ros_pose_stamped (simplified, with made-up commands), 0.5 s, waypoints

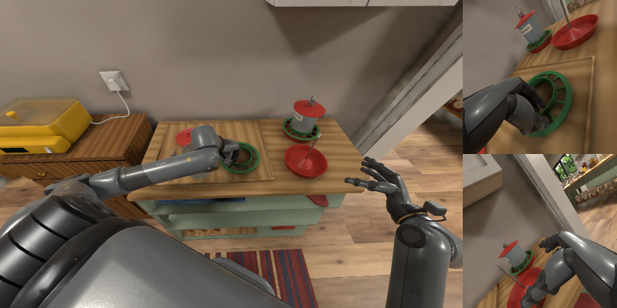R 547 -219 898, 46 85 -26, 88 -48 0, 96, tips 17 -13 122, 29 106 123, 6 107 125, -18 107 121. L 489 203 792, -1 0 -100, -97 26 1, 19, tips 17 -28 124, 25 -63 125, 6 -65 125, -13 -40 67. Base. Head 25 49. Camera 121 32 1312, 59 27 -76, 42 -91 0
right_pose: {position: {x: 0.5473, y: -0.2191, z: 0.8977}, orientation: {x: -0.683, y: -0.406, z: -0.522, w: 0.310}}
right_gripper: {position: 0.0960}
right_thumb: {thumb_x: 0.0168, thumb_y: -0.0127, thumb_z: 0.1219}
right_index: {index_x: 0.0291, index_y: 0.1060, index_z: 0.1235}
right_middle: {middle_x: 0.0056, middle_y: 0.1070, middle_z: 0.1246}
right_ring: {ring_x: -0.0180, ring_y: 0.1068, ring_z: 0.1211}
left_pose: {position: {x: 0.4890, y: 0.2032, z: 0.7918}, orientation: {x: 0.609, y: -0.793, z: -0.002, w: 0.003}}
left_gripper: {position: 0.0189}
left_thumb: {thumb_x: 0.0172, thumb_y: -0.0285, thumb_z: 0.1241}
left_index: {index_x: 0.0250, index_y: -0.0631, index_z: 0.1250}
left_middle: {middle_x: 0.0056, middle_y: -0.0646, middle_z: 0.1252}
left_ring: {ring_x: -0.0131, ring_y: -0.0403, ring_z: 0.0665}
base: {forward: 0.0000, left: 0.0000, turn_left: 0.000}
head: {pan: 0.430, tilt: 0.862}

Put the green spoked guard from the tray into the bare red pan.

left_pose: {position: {x: 0.4885, y: 0.2036, z: 0.7883}, orientation: {x: 0.609, y: -0.793, z: -0.002, w: 0.003}}
left_gripper: {position: 0.0023}
left_thumb: {thumb_x: 0.0172, thumb_y: -0.0374, thumb_z: 0.1239}
left_index: {index_x: 0.0236, index_y: -0.0531, index_z: 0.1251}
left_middle: {middle_x: 0.0056, middle_y: -0.0602, middle_z: 0.1238}
left_ring: {ring_x: -0.0131, ring_y: -0.0407, ring_z: 0.0667}
